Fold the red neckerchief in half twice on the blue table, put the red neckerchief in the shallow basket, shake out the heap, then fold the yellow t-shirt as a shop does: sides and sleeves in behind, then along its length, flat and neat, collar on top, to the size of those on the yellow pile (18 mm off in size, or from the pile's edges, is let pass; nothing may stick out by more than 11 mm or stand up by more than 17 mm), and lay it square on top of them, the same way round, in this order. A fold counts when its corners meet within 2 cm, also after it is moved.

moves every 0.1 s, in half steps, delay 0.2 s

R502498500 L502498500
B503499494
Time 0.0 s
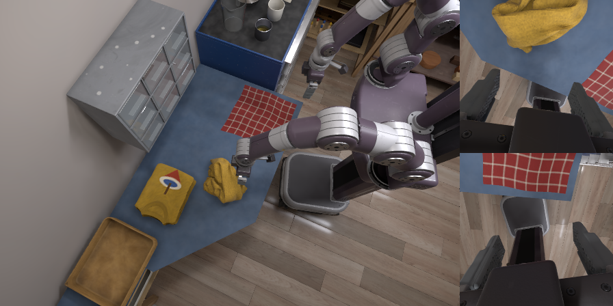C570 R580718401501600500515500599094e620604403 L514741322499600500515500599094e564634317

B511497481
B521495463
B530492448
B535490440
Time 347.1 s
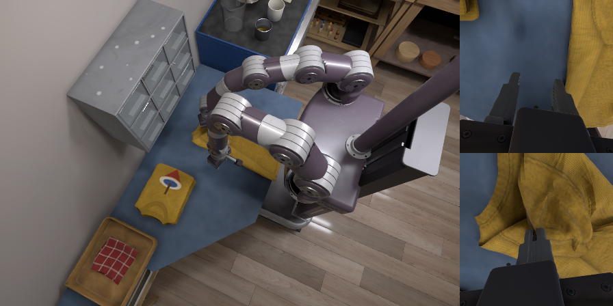C570 R481784388500600500594500534003e525673387 L491769338500600500564500577044e504644332

R518472534500472500500
R518476534500472500500
R520482533502472499500
R519486535502472499500
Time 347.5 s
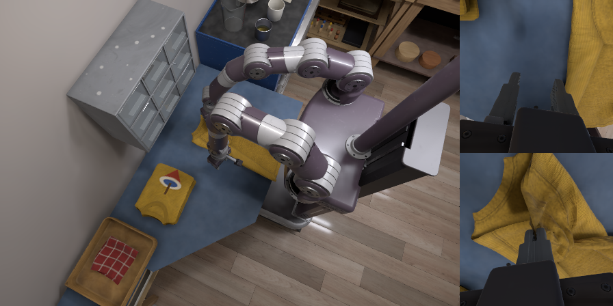C570 R484779394500600500586500551003e526665392 L491769338500600500564500577044e504644332

R519488535499470498500
R519488535499470498500
R520490537502468499500
R520492537502468499500
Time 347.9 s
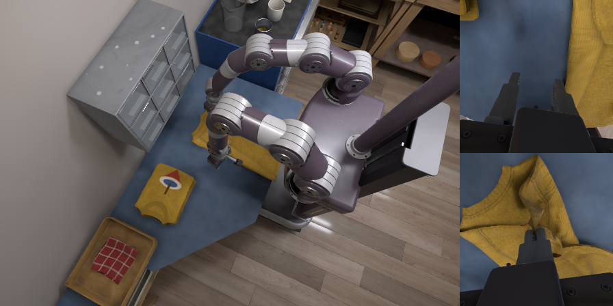C570 R488776402500600500573500569003e527662397 L491769338500600500564500577044e504644332

R520492537500468500500
R522492538500466500500
R521492539500466500500
R520496537502468499500
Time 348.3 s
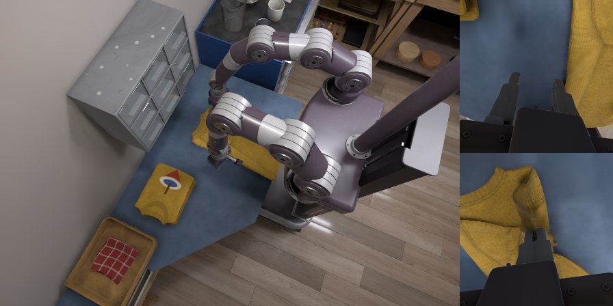C570 R491775410500600500553500585003e529659403 L491769338500600500564500577044e504644332

R520498537502468499500
R520498537500468500500
R519502535500468500500
R521506536500468500500
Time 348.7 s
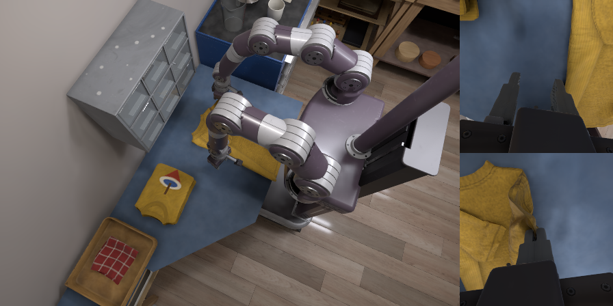C570 R496775419500600500528500596003e531658408 L491769338500600500564500577044e504644332

R521510536502466499500
R521512536502466499500
R521514535500468500500
R520514533500470500500
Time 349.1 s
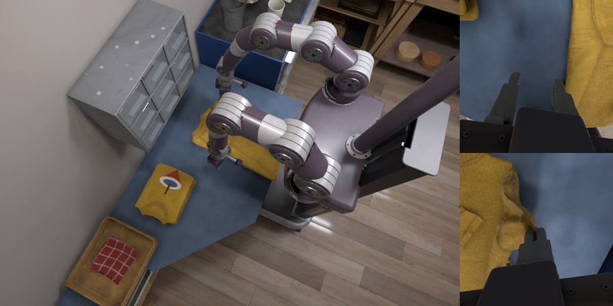C570 R499777427500600500506500600003e533660414 L491769338500600500564500577044e504644332

R519516531501472502500
R516516530503474501500
R515516526502476499500
R515516522500478500500
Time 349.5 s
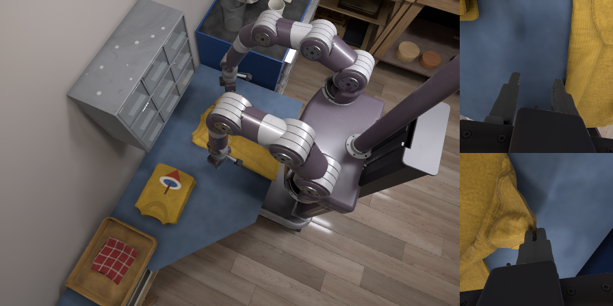C570 R503781434500600500482500598003e535663419 L491769338500600500564500577044e504644332

R514516520500480500500
R514518520500480500500
R511518519500480500500
R510518517503482501500
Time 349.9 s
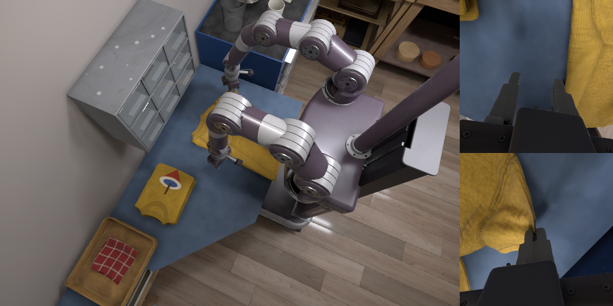C570 R506785439500600499468501595003e536667423 L491769338500600500564500577044e504644332

R512520516503484501500
R510518513500486500500
R508516512500488500500
R507512510500492500500
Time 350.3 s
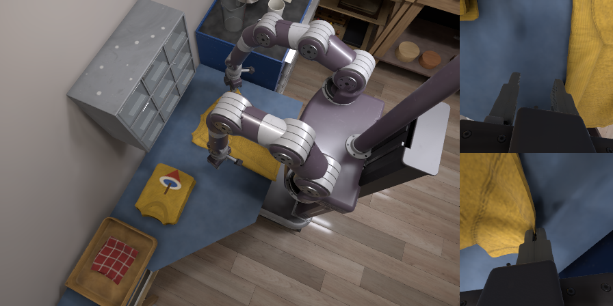C570 R508790443500600500455500589003e537671425 L491769338500600500564500577044e504644332

R505508506501494502500
R501504502
R502500499
R502498499502500499500
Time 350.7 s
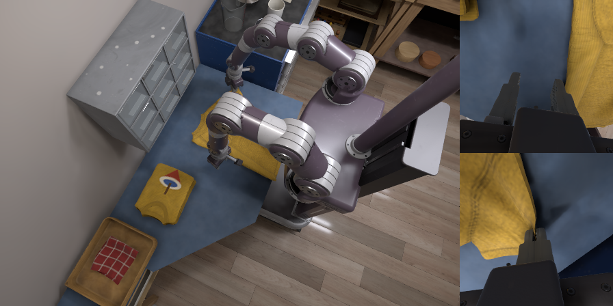C570 R508792444499600500452500588003e538674427 L491769338500600500564500577044e504644332

hold
hold
hold
R503486492500506500500
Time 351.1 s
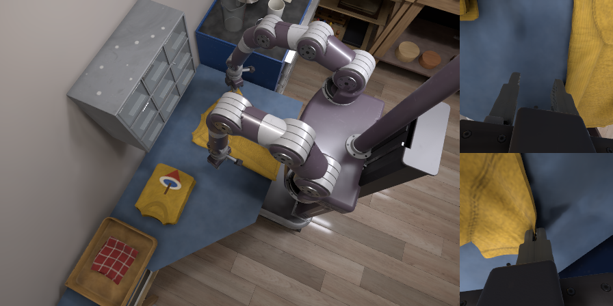C570 R508792444500600500452500588003e538674426 L491769338500600500564500577044e504644332

R503476488500514500500
R502470481500522500500
R506468475500526500500
R505470473500528500500
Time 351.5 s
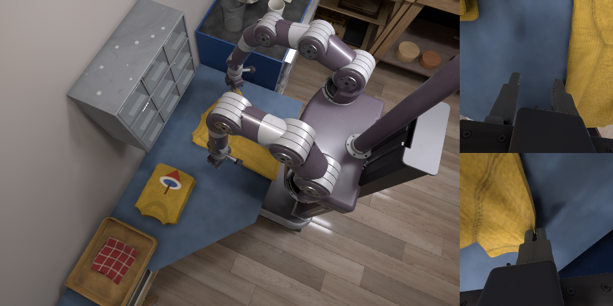C570 R508788442500600501461499592003e537669425 L491769338500600500564501577044e504644332

R503476470498528501500
R504484463498530501500
R503488459500532500500
R502490453499534498500
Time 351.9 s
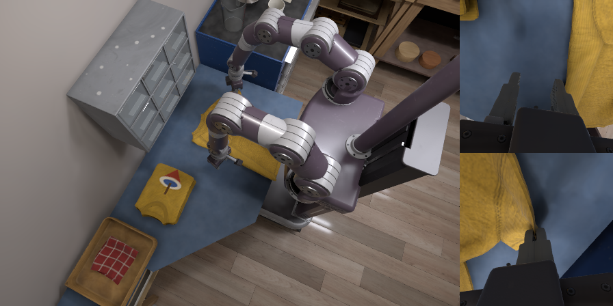C570 R509783435499600500482499598003e537663421 L491769338500600500564500577044e504644332

R502492448497536499500e484486475 Le502502499
R502492448498534501500
R503496450500532500500
R503502454500530500500
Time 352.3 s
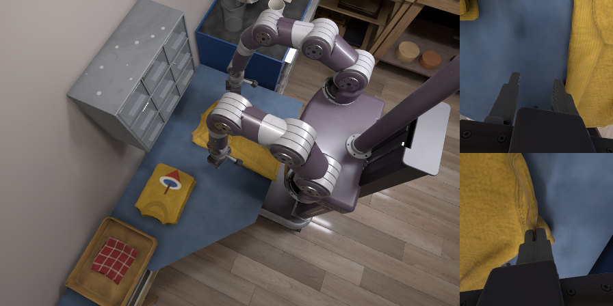C570 R510782425500600500508500600003e534659415 L491769338500600500564501577044e504644331

R504508456498530501500
R505514458498528501500
R503518459500526500500
R502522466500522500500
